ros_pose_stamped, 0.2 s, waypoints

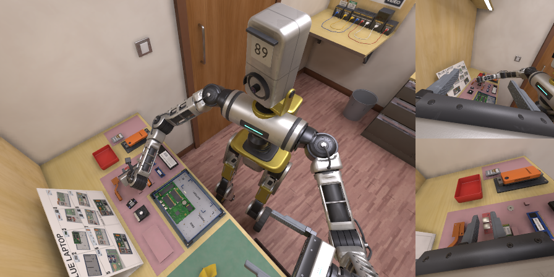R 442 -491 60, -15 -83 -54, -98 18 1, 26. L 453 205 530, 5 -100 -7, -100 -4 -3, 110. Base. Camera 596 182 1020, -46 -38 -80, -61 79 -3
right_pose: {position: {x: 0.4418, y: -0.4910, z: 0.0603}, orientation: {x: 0.565, y: -0.672, z: 0.304, w: 0.369}}
right_gripper: {position: 0.0261}
left_pose: {position: {x: 0.4531, y: 0.2046, z: 0.5301}, orientation: {x: 0.520, y: -0.514, z: 0.501, w: 0.463}}
left_gripper: {position: 0.1100}
base: {forward: 0.0000, left: 0.0000, turn_left: 0.000}

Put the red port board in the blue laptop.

right_pose: {position: {x: 0.4435, y: -0.4970, z: 0.0462}, orientation: {x: 0.552, y: -0.681, z: 0.301, w: 0.374}}
left_pose: {position: {x: 0.4530, y: 0.2046, z: 0.5302}, orientation: {x: 0.520, y: -0.514, z: 0.501, w: 0.463}}
